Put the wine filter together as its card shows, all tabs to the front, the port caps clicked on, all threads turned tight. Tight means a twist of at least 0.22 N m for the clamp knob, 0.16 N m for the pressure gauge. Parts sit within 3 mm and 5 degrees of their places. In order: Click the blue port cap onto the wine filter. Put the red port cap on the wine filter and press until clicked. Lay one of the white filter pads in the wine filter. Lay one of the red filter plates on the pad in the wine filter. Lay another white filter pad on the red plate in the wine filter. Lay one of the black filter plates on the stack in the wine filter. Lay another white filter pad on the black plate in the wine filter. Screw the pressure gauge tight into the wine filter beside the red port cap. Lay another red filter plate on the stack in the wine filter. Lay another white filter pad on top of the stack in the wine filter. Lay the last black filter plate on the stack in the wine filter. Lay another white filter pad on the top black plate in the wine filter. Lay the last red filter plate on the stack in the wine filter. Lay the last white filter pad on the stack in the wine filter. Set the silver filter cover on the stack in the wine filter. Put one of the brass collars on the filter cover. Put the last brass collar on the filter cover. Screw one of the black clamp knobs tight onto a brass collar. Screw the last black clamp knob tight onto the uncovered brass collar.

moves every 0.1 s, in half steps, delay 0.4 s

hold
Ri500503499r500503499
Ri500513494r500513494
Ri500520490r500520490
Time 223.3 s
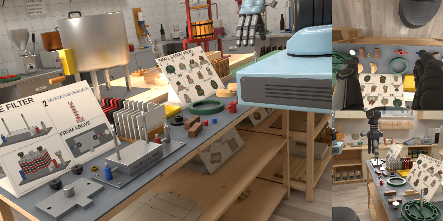C518 R599538591500600501433501426152t500408676i530590678m500590678r470590678e610399499

Ri500528482r500528482
Ri500522485r500522485
Ri500515489r500515489
Ri500507494r500507494
hold
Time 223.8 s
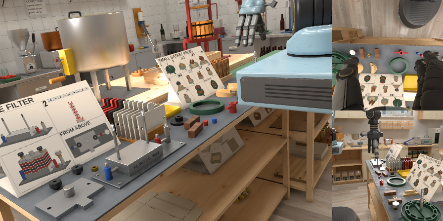C518 R599538591500600501433501426152t500408676i530605671m500590678r470605671e610399499

hold
R491508494500498500500t500504500m500497500
R478520486500492502500t500507500m500493500
R460538476499486504500t500510500m500490500
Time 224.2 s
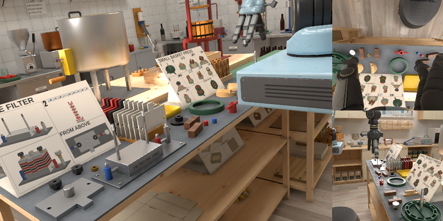C518 R599538591500600501433501426152t500407676i530624658m500590678r470624658e610399499

R447552468499482506500t500511500m500490500
R433566459501478506500t500510499m500490499
R420576450501472506500t500508499m500490499
R413582445500470508500t500507499m500489499
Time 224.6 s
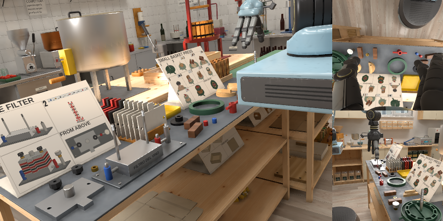C518 R596540589499600500436500424149t500413676i530620661m500585679r470620661e610399499

R410584446500470508500t500506500m500489500
R412584447500470508500t500506500m500489500
R412582447500470510500t500507500m500489500
R411580442500470510500t500508500m500489500
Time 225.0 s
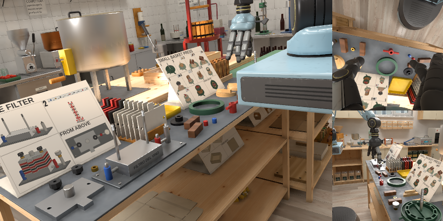C518 R581554581495600500450498414124t500424676i530620661m500571678r470620661e608401503

R409574442502470511500t500509500m500489500
R409574444504470509500t500509500m500488500
R416578449502470509500t500509500m500488500
R436580461503478507500t500509500m500488500
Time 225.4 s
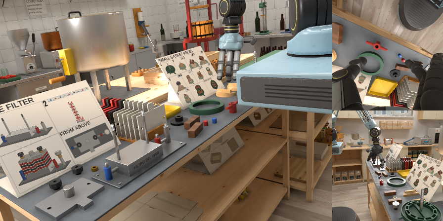C518 R565570571490600499467496406107t500430676i530620661m500560678r470620661e605407513

R462578474501486506500t500509500m500488500
R480562486t500509500m500495500
R493546495502498502500t500509500m500495500
R498526500t500510500
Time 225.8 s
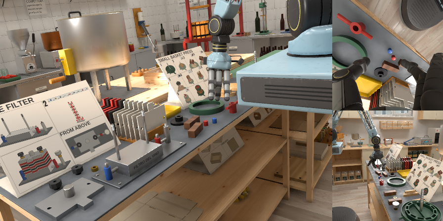C518 R545588559484599497490496401081t500440676i530620661m500545678r470620661e597415524

Rt500512500
R502500500500500500500t500512500
Rt500503499i500504496m500494499r500504496
Rt500508498i500501499m500484496r500501499
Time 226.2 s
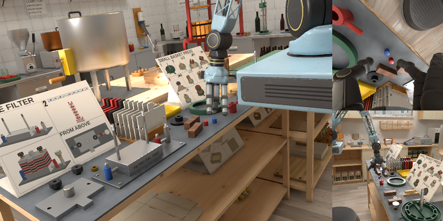C518 R541599557482598497495496400065t500449676i530620661m500537678r470620661e591424533

Rt500502500i500505496m500501500r500505496
Rt500504500i500505496m500499500r500505496
Rt500501501m500509502
Rt500499500i500503497m500502501r500503497
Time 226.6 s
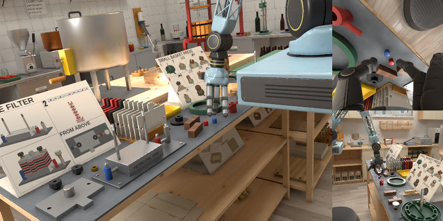C518 R541600557482598498495497400049t500460676i530620661m500532677r470620661e590425533

R500508500t500502500m500498501
R500522500t500506500i500501499m500493500r500501499
R500536500t500510500m500490500
R500544500t500511500m500489500
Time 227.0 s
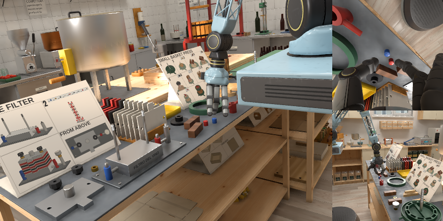C518 R541600557482598498495497400045t500463676i530623658m500531677r470623658e590425533

R500540498t500511500m500489500
R500528500t500511500m500496500
R502516500500500498500t500510500m500495500
Rt500499500m500499500
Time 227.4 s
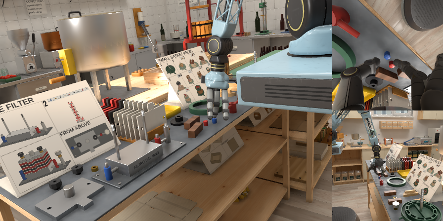C518 R541604557482598498495497400035t500467676i530625657m500526678r470625657e589428536

Rt500501499i500498502m500491497r500498502
Rt500505497i500493506m500483493r500493506
Rt500510496m500481492
Ri500493506m500484494r500493506
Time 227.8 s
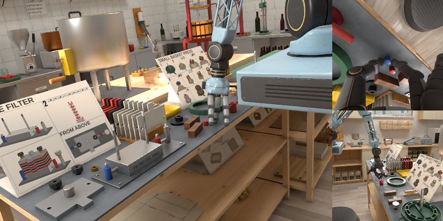C518 R541611557483598497495497400016t500479676i530625657m500519679r470625657e586433539

Rt500511496i500492506m500484494r500492506
Ri500492506r500492506
Ri500492506r500492506
Ri500492505r500492505
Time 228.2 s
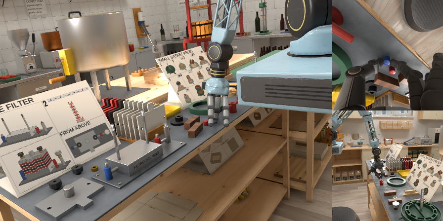C518 R541611557483599498495497400014t500478676i530619662m500515677r470619662e585433539

hold
Ri500498501r500498501
Ri500496502r500496502
R500486500i500495502r500495503
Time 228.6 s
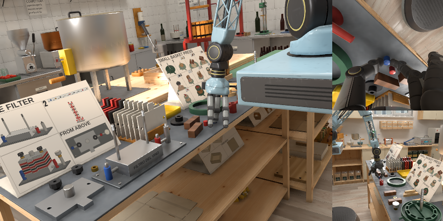C518 R541611557483599498495497400014t500478675i530611669m500515677r470611669e585433539

R500464500
R496434499500502500500i500495502r500496502
R491412496498504500500i500494503e527436446
R475392491498510500500e513424429
R456382484498518498500r500498500e497418418
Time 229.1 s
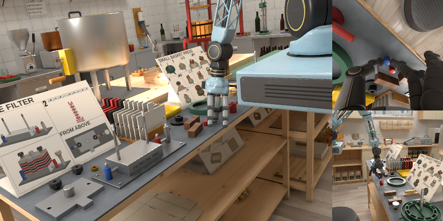C518 R541609557483599498495497400014t500478675i530602673m500515677r470602673e585432539

R441378481499524496500e481418409
R431380479497528495500r500497501e471426405
R424396473496532497500e460440411
R415418468496538497500
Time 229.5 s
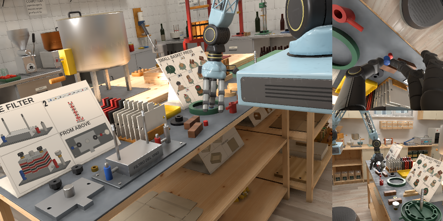C518 R538590556483599498490496401014t500478675i530596676m500515677r470599675e589420528

R409440464497540495500
R407462464497542495500e442486461
R409480462497542495500e452500483
R414490461499542496500e456506494
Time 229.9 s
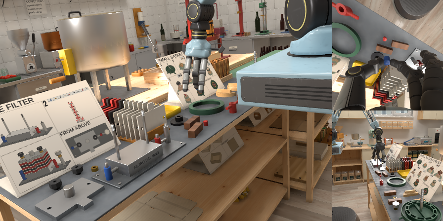C518 R526569552485599500472496404014t500478675i530595676m500515677r470596675e584404509

R414494457499542496500e456508494
R414494451498542498500e458508496
R418494448500542498500e458510496
R424496449500542498500e450506484
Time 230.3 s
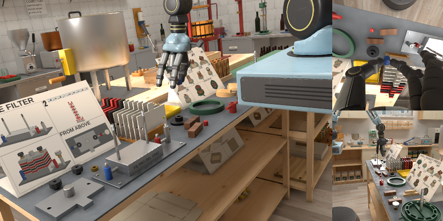C518 R505560543489599502442495419014t500478675i530595676m500515677r470596676e572400500

R427498445500542498500e440504472
R428498441500542498500e436504461
R433498436502542498500e437504456
R437500433502542498500
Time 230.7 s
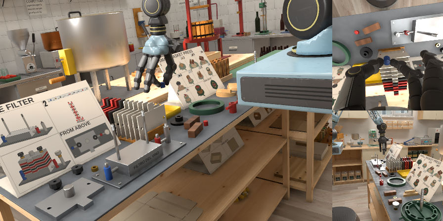C518 R488559534493600505420497439014t500478675i530595676m500515677r470596676e563402498

R438500429502542498500
R439502423502544498500
R442504418502544498500
R445506414504544501500
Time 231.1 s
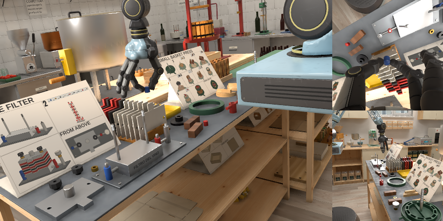C518 R474559522496600507406499466014t500478675i530595676m500515677r470596676e550403491

R450508411504546501500
R454510408506546501500
R455510404506546501500
R456510400506546501500
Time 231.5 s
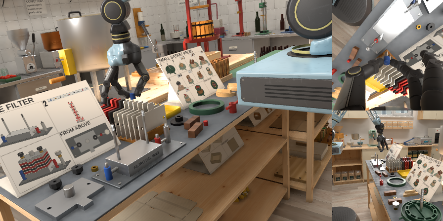C518 R461559506500600509400500497014t500478675i530595676m500515677r470596676e538404481

R459512396506546499500
R457518392506548501500
R457528394506548501500
R465560418504536501500
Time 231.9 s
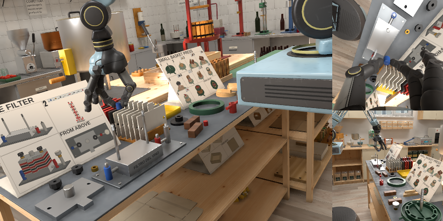C518 R453561489502599512403499525014t500478675i530595676m500515677r470596676e527406467

R479594449502522500500
R492606478500510500500
R497592493500506502500
R500564500500502502500
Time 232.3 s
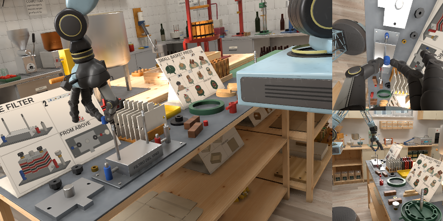C518 R443566465507599515419497559014t500478675i530595676m500515677r470596676e517410452

R502542502
R502520502
hold
hold
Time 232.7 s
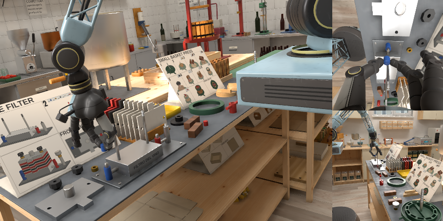C518 R441586461509599515424497565014t500478675i530595676m500515677r470596676e503422447

hold
hold
R500500500
hold
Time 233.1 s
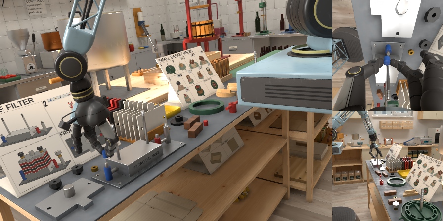C518 R441590461508599515424497565014t500478675i530595676m500515677r470596676e500426447

hold
R496512501
R491522502e484518509
R491524504
R495518503
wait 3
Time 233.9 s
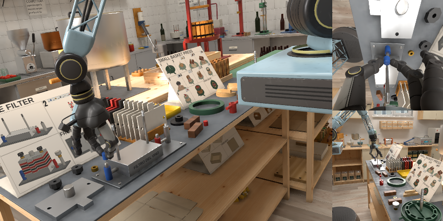C518 R440592461508599515424497565014t500478675i530595676m500515677r470596676e499427447

hold
hold
R500502500
R500506500
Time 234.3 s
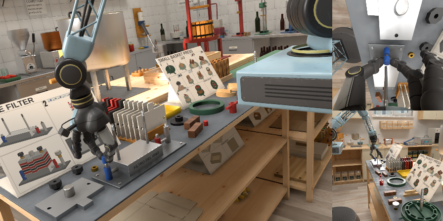C518 R439594461508599515424497565014t500478675i530595676m500515677r470596676e497429448

R500508500
R500510502
R500512502
R500512500
R500512500
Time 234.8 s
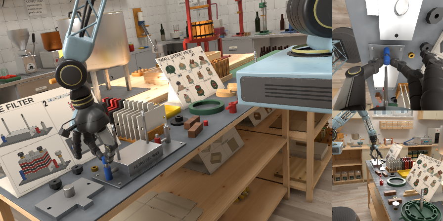C518 R439595461508599515424497565014t500478675i530595676m500515677r470596676e497429448

R500510500
R502510500
R500500500
hold
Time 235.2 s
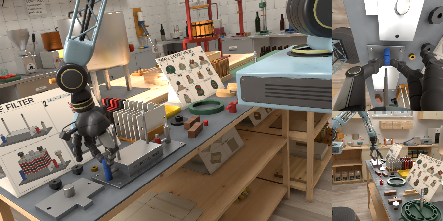C518 R439597461508599515424497565014t500478675i530595676m500515677r470596676e495431448

hold
hold
hold
hold
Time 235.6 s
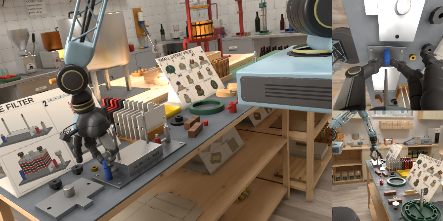C518 R439598461508599515424497565014t500478675i530595676m500515678r470596676e495432448

R500504500
R500510500t500517494i500501499m500476489
R500512500t500521491m500470485
R500516500
R500518502i500499500m500470485r500499500
R500518502m500469485
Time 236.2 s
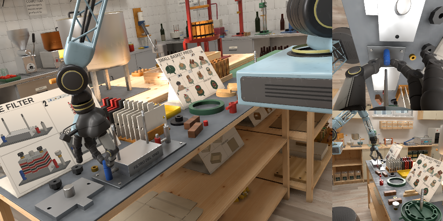C518 R439598461508599515424497565014t500478675i530595676m500515677r470596676e495432448

hold
hold
hold
R500510502t500510497m500484494
